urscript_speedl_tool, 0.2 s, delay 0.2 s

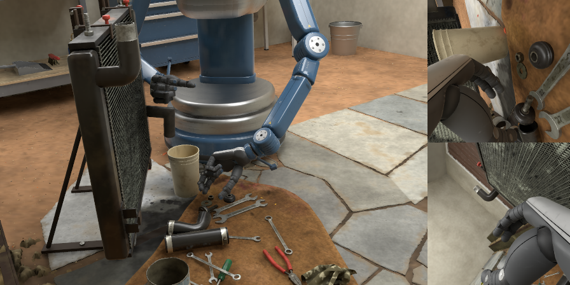R -147 466 1608, 75 -7 -66, -65 -25 -71, 72, tips 22 20 176, 34 113 178, 9 113 178, -14 57 94, -31 56 85. L -52 846 1465, -56 57 -60, 67 -12 -73, 78, tips 22 -17 177, 33 -116 178, 9 -116 178, -14 -57 94, -30 -56 84. Camera 942, -2 40 91, 100 6 0

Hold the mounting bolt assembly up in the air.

speedl(in_tool([0.000, 0.000, 0.000, 0.00, 0.00, 0.00]), a=5) # right
rq_move(120) # right
set_thumb([0.000, 0.000, 0.000]) # right
set_index([0.000, 0.000, 0.000]) # right
set_middle([0.000, 0.000, 0.000]) # right
set_ring([0.000, 0.000, 0.000]) # right
set_little([0.000, 0.000, 0.000]) # right
speedl(in_tool([0.000, 0.000, 0.000, 0.00, 0.00, 0.00]), a=5) # left
rq_move(109) # left
set_thumb([0.000, 0.000, 0.000]) # left
set_index([0.000, 0.000, 0.000]) # left
set_middle([0.000, 0.000, 0.000]) # left
set_ring([0.000, 0.000, 0.000]) # left
set_little([0.000, 0.000, 0.000]) # left
